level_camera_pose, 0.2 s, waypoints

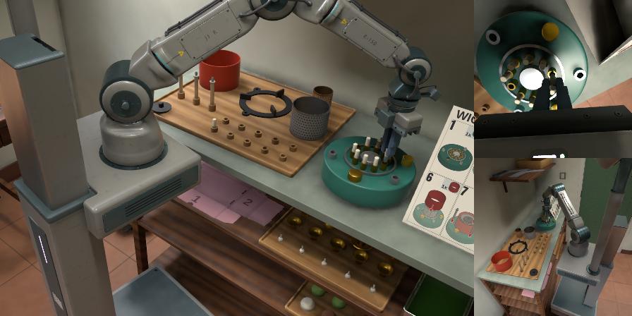R 406 651 958, 0 100 0, 40 0 -92, 9. Base. Camera 786, 3 59 81, 100 -4 0
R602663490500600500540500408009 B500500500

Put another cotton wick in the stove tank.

R602664490500600500541500409007
